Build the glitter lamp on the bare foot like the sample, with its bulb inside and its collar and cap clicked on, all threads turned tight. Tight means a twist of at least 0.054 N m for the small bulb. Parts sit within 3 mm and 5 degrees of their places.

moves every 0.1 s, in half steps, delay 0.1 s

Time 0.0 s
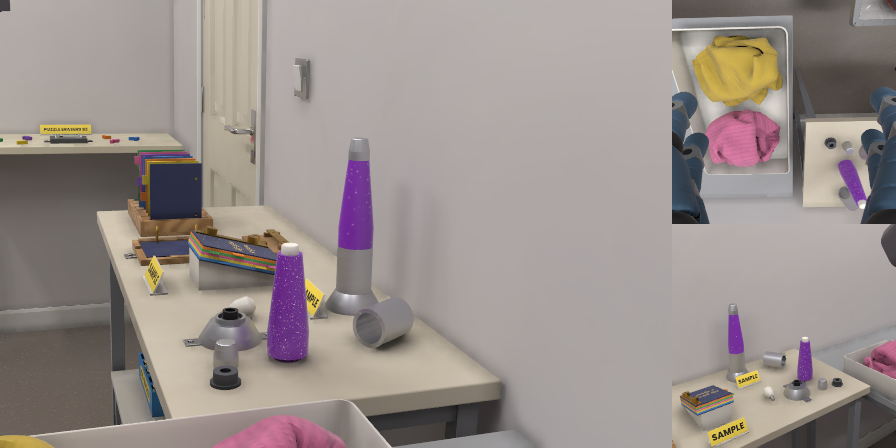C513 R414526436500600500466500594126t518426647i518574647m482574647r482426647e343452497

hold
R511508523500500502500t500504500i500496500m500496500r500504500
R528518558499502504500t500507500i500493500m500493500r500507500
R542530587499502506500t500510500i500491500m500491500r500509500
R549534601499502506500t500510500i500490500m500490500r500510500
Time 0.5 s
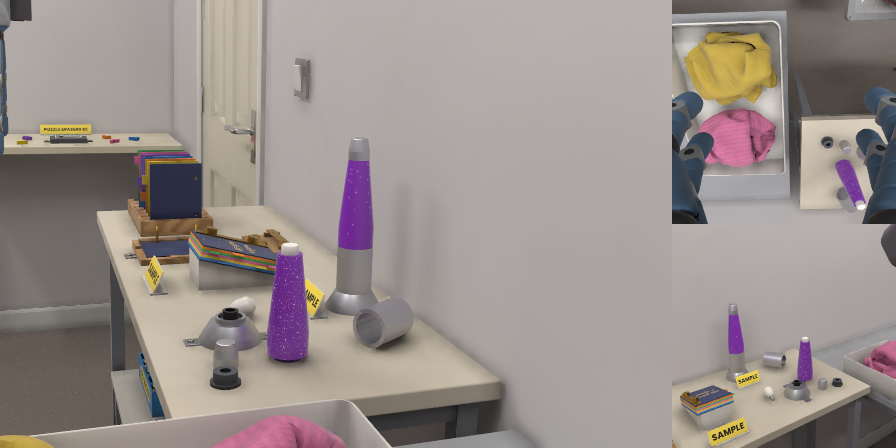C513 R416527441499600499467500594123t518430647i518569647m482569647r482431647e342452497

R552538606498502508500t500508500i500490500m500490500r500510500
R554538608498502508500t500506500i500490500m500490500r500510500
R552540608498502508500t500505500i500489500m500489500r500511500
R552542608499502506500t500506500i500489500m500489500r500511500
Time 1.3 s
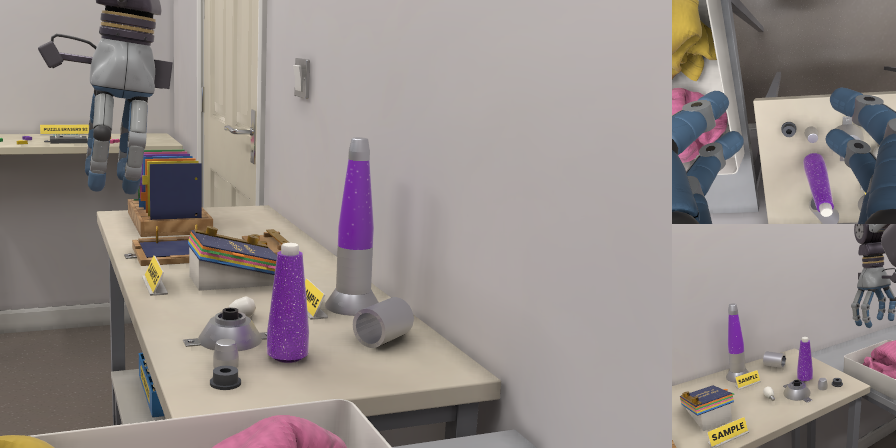C513 R437544486487599495469501595073t518452647i518541647m482541647r482459647e355452490

R552548606498502508500t500508500i500489500m500489500r500511500
R550550605498502508500t500508500i500495500m500495500r500505500
R551550604501502506500t500509500i500496500m500496500r500504500
R549550603501502506500t500510500
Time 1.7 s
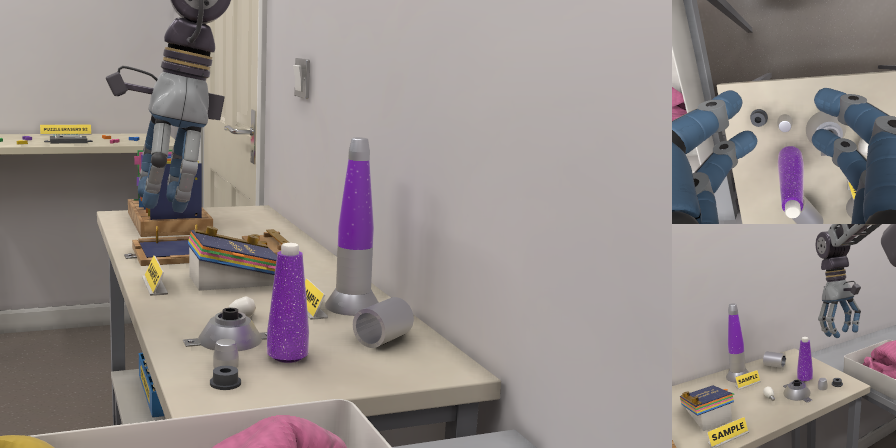C513 R447554507482598493471501596053t518462647i518531647m482531647r482469647e372454494

R549554601500502508500t500505499i500489498m500489498r500511498
R547556601498504508500t500515496i500475492m500475492r500525492
R545558600499504506500t500503499i500499499m500499499r500501499
R545560600499502506500t500498501i500510502m500510502r500490502
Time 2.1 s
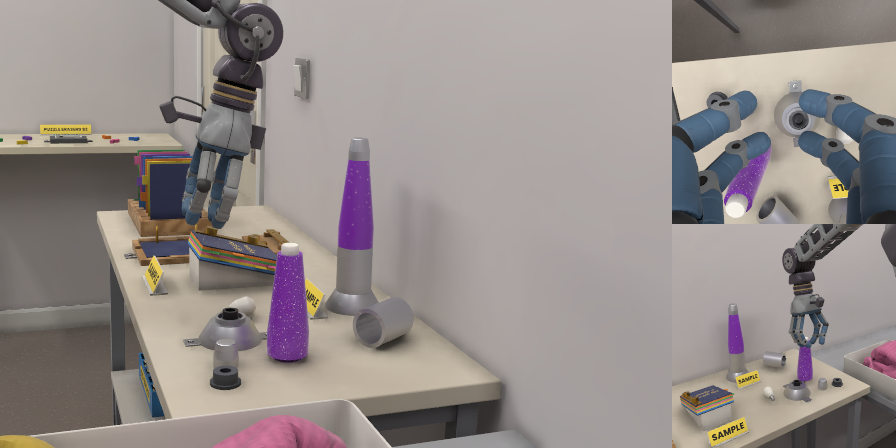C513 R457564528476597493473501596023t518476645i518515643m482515643r482485643e391461503

R544566596501502506500
R543570594500502508500
R536578586500502508500
R534588579499502506500
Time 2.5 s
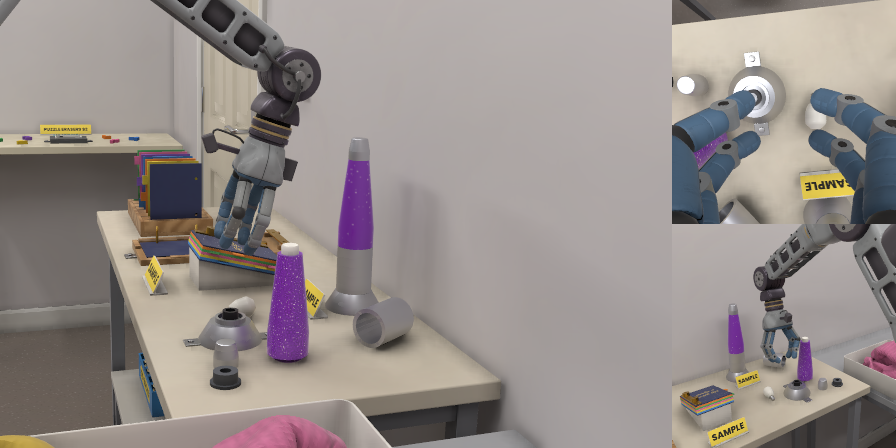C513 R466578548471595492474500597041t518471647i518529647m482529647r482471646e407472516

R521584560499502504500
R511570535499502504500
R501546513
R499530504
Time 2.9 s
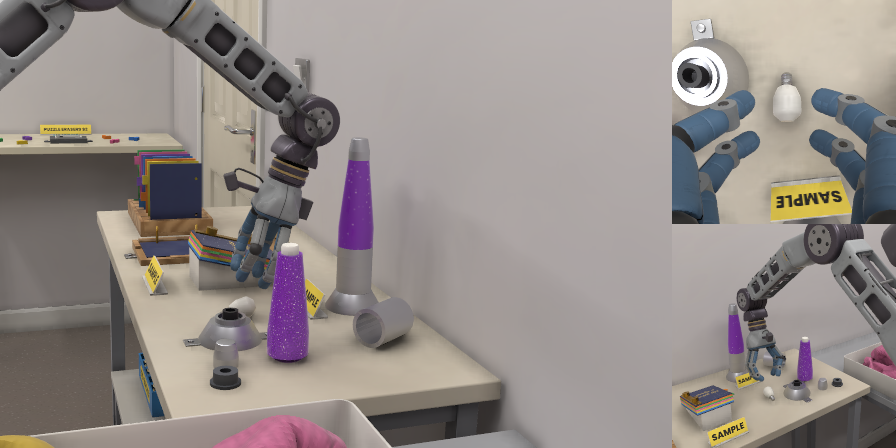C513 R469593558467594491475501597042t518471647i518529647m482529647r482471647e419485526

R500514502
R500508502
hold
R500502500
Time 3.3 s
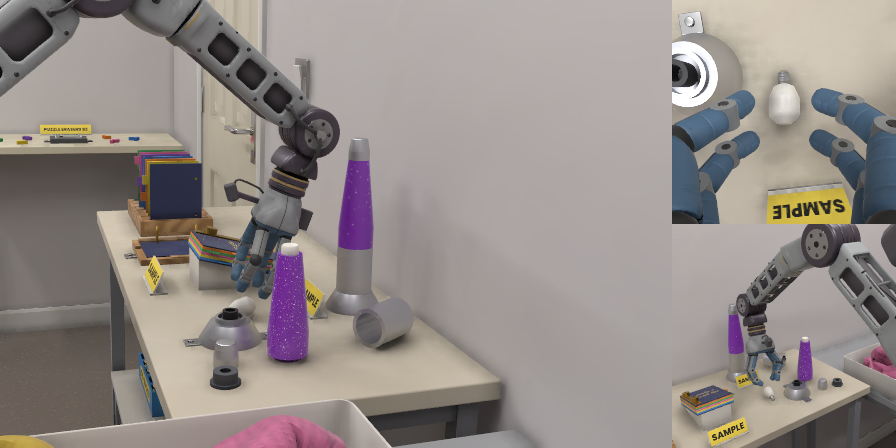C513 R469596559467594491475500597042t518471647i518529647m482529647r482471647e420487527

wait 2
R498502500
R494520499t500502500i500497500m500497500r500503500
R490538498t500508498i500488497m500488497r500512497
R492546498t500502500i500498500m500498500r500502500
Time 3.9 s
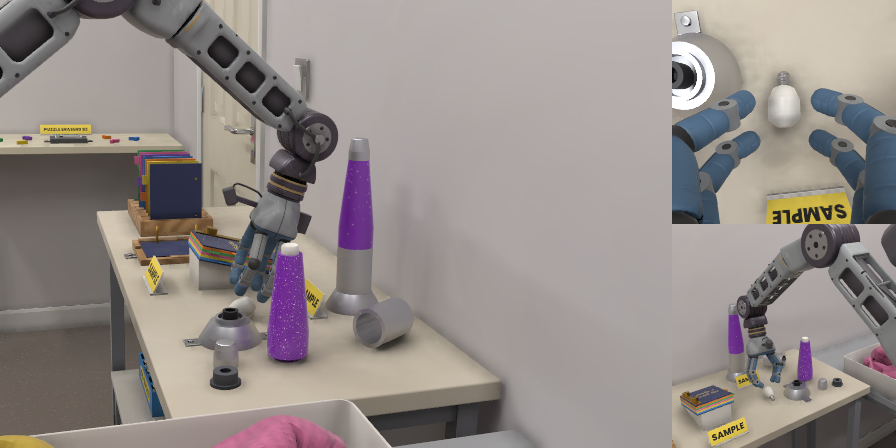C513 R469599559467594491475500597039t518472647i518527646m482527646r482473646e421487527

R494540499i500502501m500502501r500498501
R496526499
hold
Ri500501500m500501500r500499500
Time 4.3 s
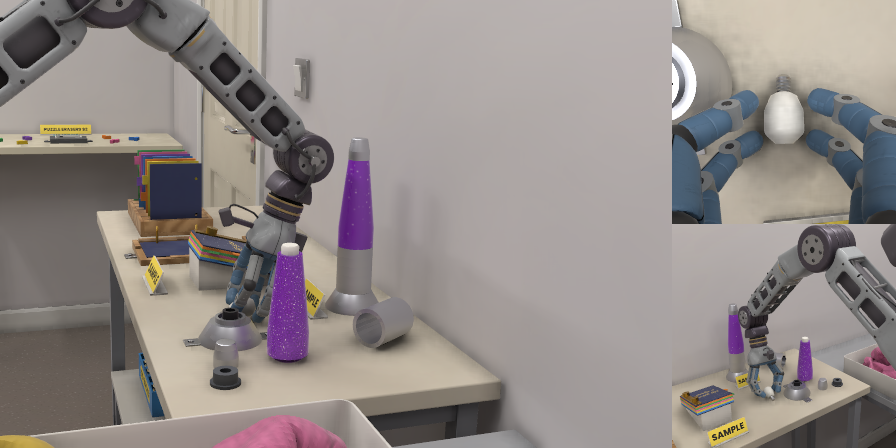C513 R467606558467594491475500597036t518474647i518526647m482526647r482474647e423490528

hold
Rt500502500i500498500m500498500r500502500
Rt500505500i500494500m500494500r500506500
Rt500508500i500491500m500491500r500509500
Rt500510500i500489500m500489500r500511500
Rt500511500i500489500m500489500r500511500
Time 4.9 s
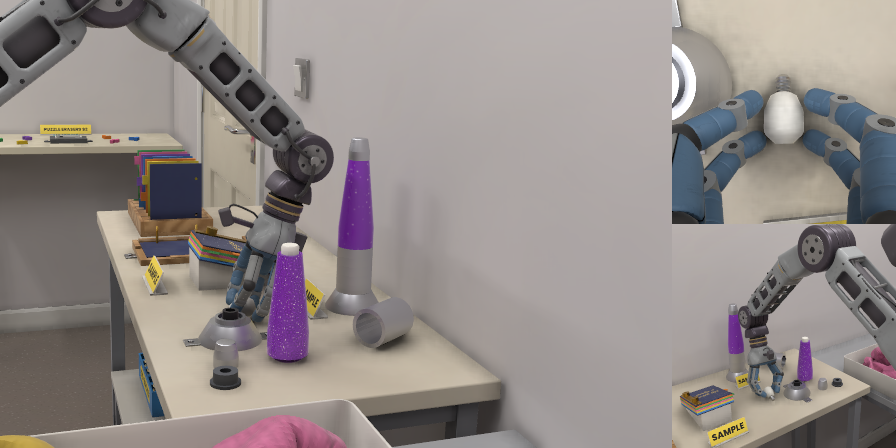C513 R468606558467594491475500597027t518479647i518522647m482522647r482478647e423490528

Rt500503499i500495498m500495498r500505498
Rt500505497i500490495m500493496r500507496
Rm500493496
R500498498500502498500m500495498r500505498
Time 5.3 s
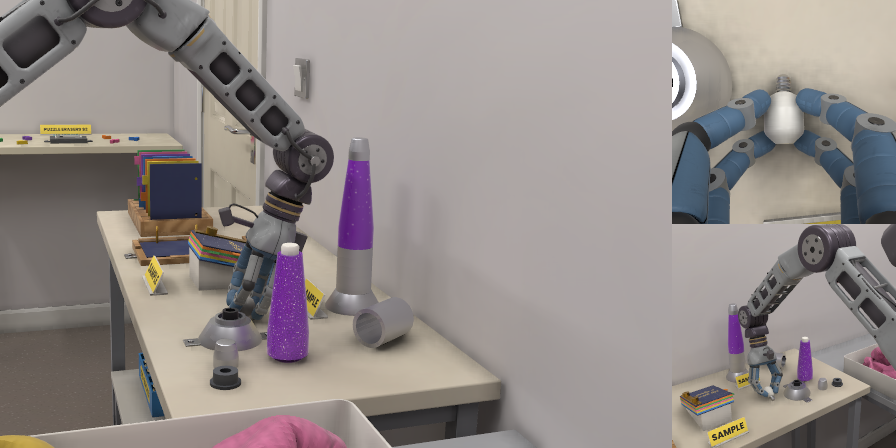C513 R468606558467594491475500597017t519483647i518517647m482514646r482486646e423490528

R499482496503514488500i500492497
R496466489504530474500t500506498m500497499
R492456482504542462500
R493460476502550455500t500506498i500492498m500496499r500505499
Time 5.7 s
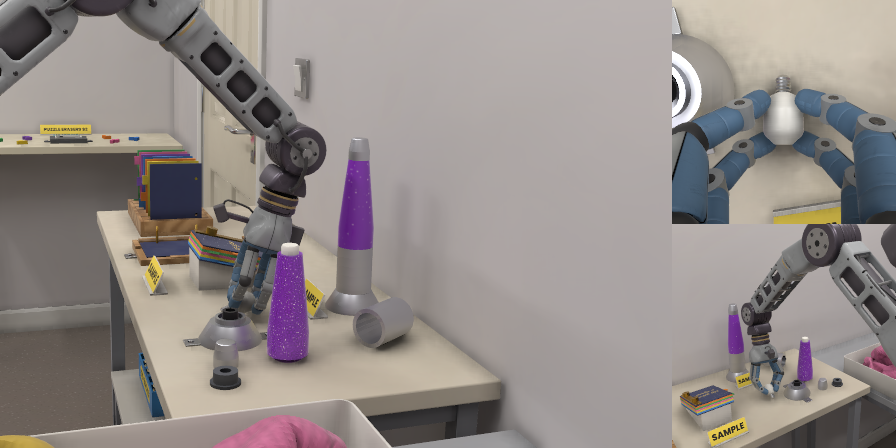C513 R467603558475597496485501599016t519484646i518516646m482513645r482486645e418484526

R492462474496552452500
R492466474492552453500t500507498i500490497m500494498r500506498
R491470475491548457500t499508497i500488495m500493497r500508497
R493474478488544462500i500487495m500492497r500509497
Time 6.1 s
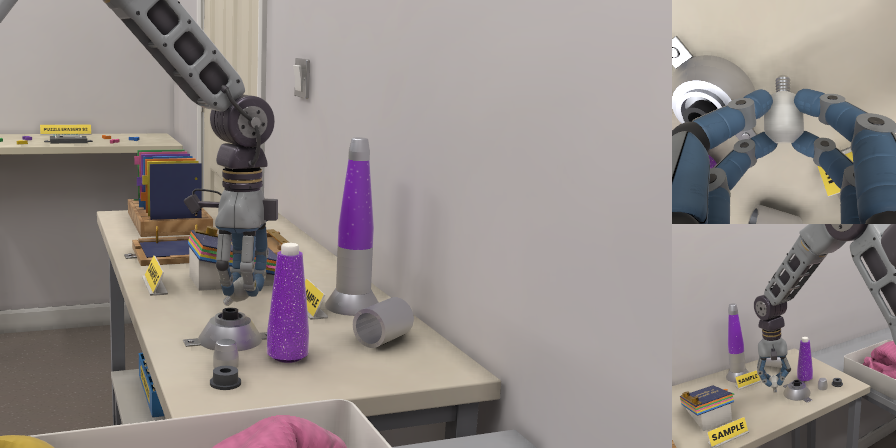C513 R467595552506600498521501598015t519484646i518516646m482513645r482487646e403470519

R492478480485540466500t499508497
R492480480483540467500i500489496m500494498r500507498
R493478478481542467500t500506497i500490496m500495498r500505498
R495478476477546466500i500491497m500495499
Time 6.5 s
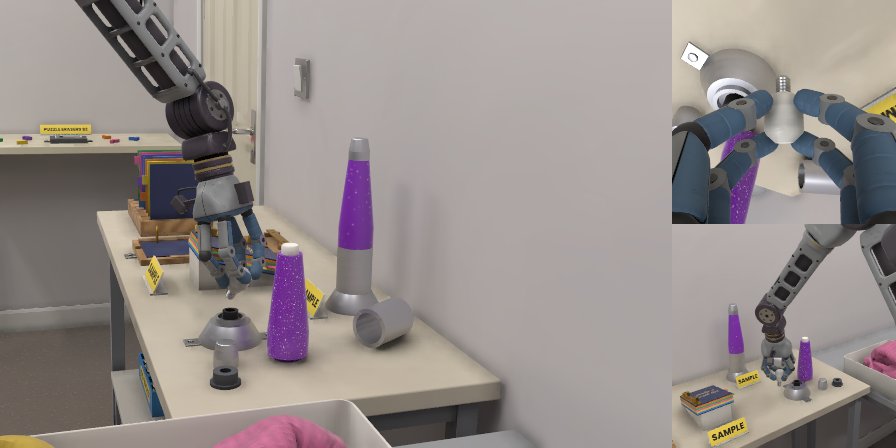C513 R466591548526595486545501589014t519485646i518515646m482513645r482487646e393465520

R496478472473548465500t500506498m500496499r500504498
R496480470467552466500i500490497m500495499r500506498
R495482468462554469500t499508497i500489495m500493497r500507497
R497490469461552473500i500487495m500492497r500508497
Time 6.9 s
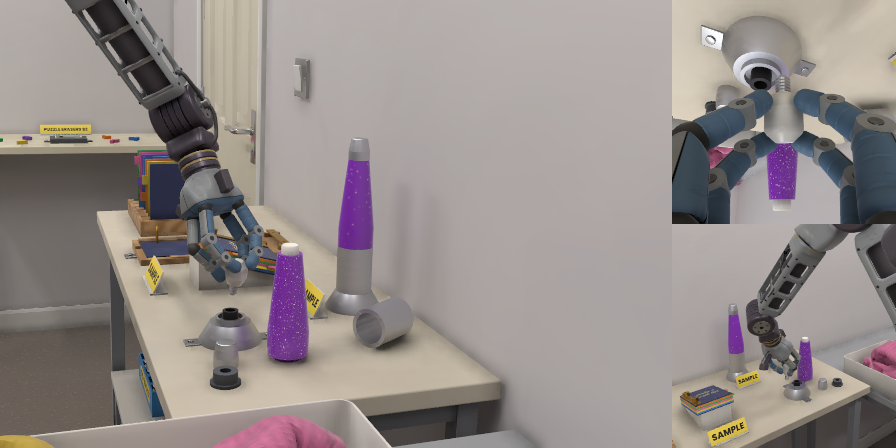C513 R465585541539581456574500567015t519485646i518515646m482513646r482487646e392467526

R497504477469538481500
R499518487482524488500
R499518496491512494500t500507497i500490496m500495498r500506498
R500512498495506497500t500506498i500492497m500497499r500504499
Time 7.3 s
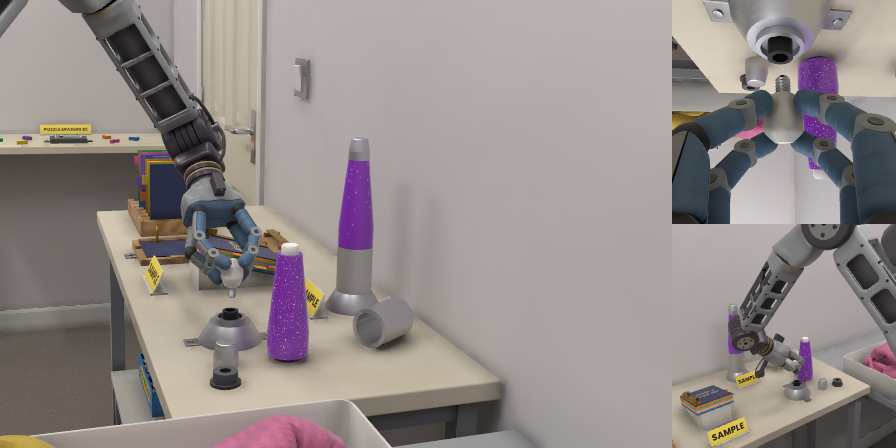C513 R464585536534563431590500544014t519485646i518515646m482513645r482487645e399475536

R500506500496502499500
hold
hold
hold
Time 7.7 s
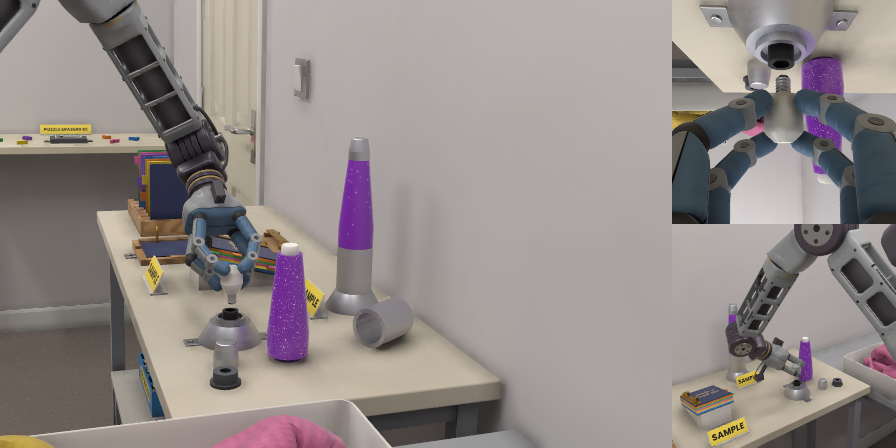C513 R465587535533561428591500541015t519485646i518515646m482513645r482487646e400477538

R498510498507500504500
R498520498515500505500
R498522498513500505500
R500518500
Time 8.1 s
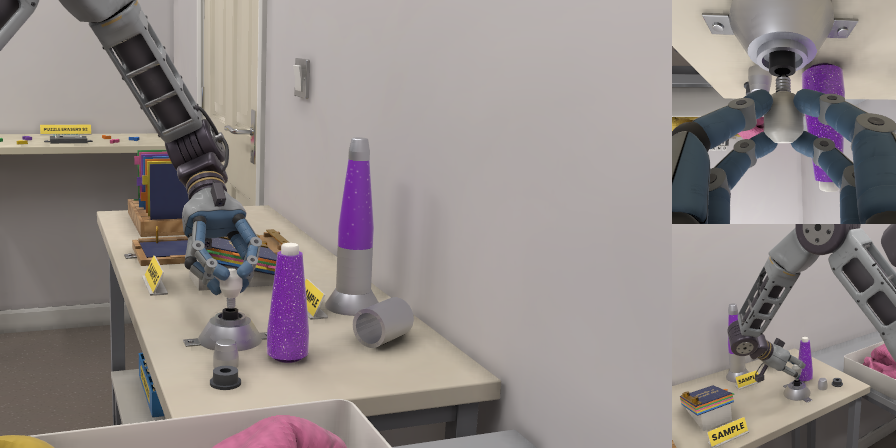C513 R464588535532564430591500541015t519485646i518515646m482513645r482487646e401477537

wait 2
Rt499507497i501490497m501495499r501506498
Rt499508497i501489496m501494498r501508497
Rt500507498i500491497m500495499r500506498
Rt500502499i500497499m500499499r500502499
R500502500502498500500t500499500i500501500m500501500r500499500
R500502500502496502500
